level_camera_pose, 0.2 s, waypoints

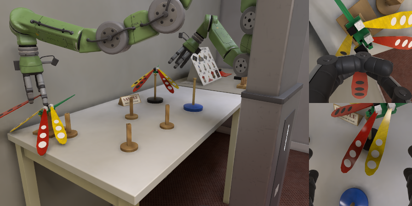R 116 143 1200, -60 79 11, 31 11 94, 126, tips 18 -74 147, 18 74 147, -18 74 147, -18 -74 147. L -421 219 788, 0 100 3, 54 3 -84, 47, tips 18 85 142, 18 21 103, -18 -15 147, -18 16 147. Base. Camera 1162, 0 29 96, 100 -1 0
R529536550440579511531511594126t500500500i500500500m500500500r500500500 L395555447500600503554503416047t500500500i500500500m500500500r500500500 B500500500

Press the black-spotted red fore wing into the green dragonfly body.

L391558445502600504553503415047m500509496r500490496
